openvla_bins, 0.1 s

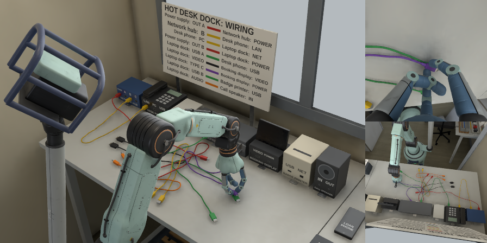R 173 235 1638, 14 88 46, 41 37 -83, 22, tips 0 29 102, 15 7 149, -10 8 147. Base. Camera 1179, -7 -81 -58

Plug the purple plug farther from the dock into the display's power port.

128 128 128 128 128 128 60 128 128 128 128 129 128 126 129 128 128 128 128
